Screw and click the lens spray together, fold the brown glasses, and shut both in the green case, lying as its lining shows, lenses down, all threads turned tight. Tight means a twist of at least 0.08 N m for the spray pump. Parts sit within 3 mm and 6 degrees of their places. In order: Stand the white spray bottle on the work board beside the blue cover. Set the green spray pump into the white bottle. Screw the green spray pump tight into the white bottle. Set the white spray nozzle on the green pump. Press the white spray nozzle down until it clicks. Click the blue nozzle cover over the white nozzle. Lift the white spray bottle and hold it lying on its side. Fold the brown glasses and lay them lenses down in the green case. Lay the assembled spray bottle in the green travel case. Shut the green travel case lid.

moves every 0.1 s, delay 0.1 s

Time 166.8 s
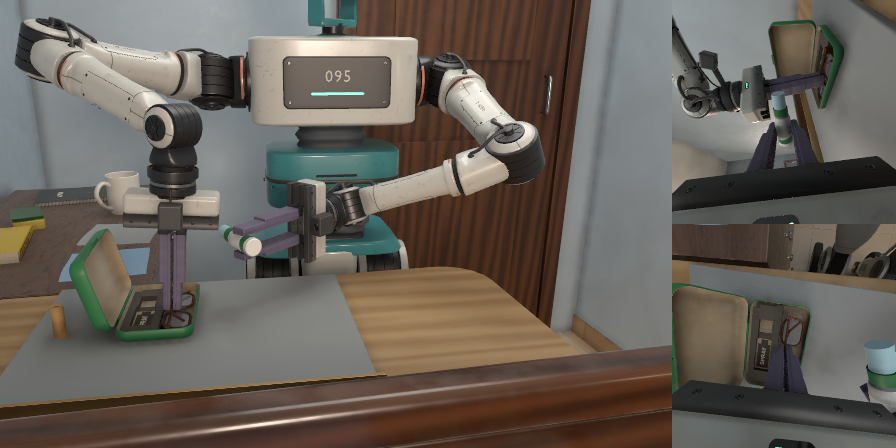C517 R440594447492600499598508517003e387502488 L465569450439500421499600500026e575542489

hold
hold
hold
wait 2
R500494500
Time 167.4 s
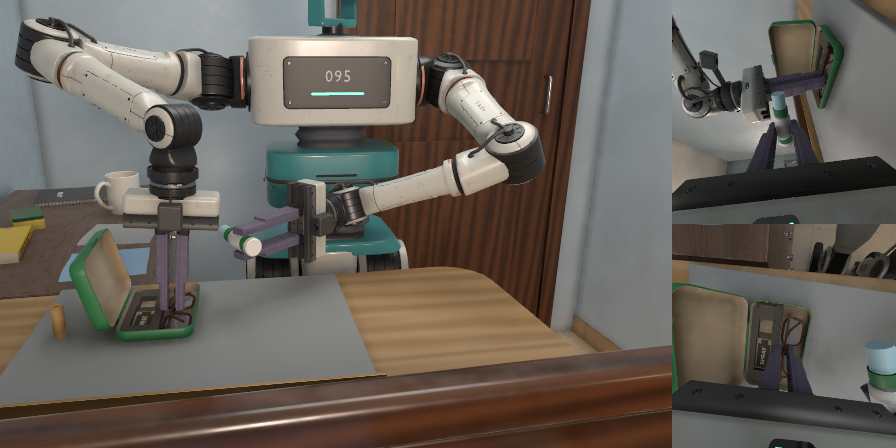C517 R440594447492600499598508517011e387502488 L465569450439500421500600500026e575542489

R501486501500499500533
R503474502500496500500
R506462503501492499500
R509454505501488498500e498483508
